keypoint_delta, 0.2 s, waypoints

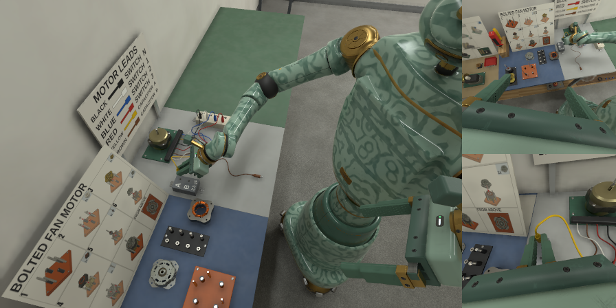R -192 789 501, -76 65 -3, -5 -1 100, 10. L 191 403 132, -64 73 23, 54 22 81, 110. Base. Camera 883, -1 81 59, 100 2 0

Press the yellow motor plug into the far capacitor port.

R499517500499499511500499490 L500500500
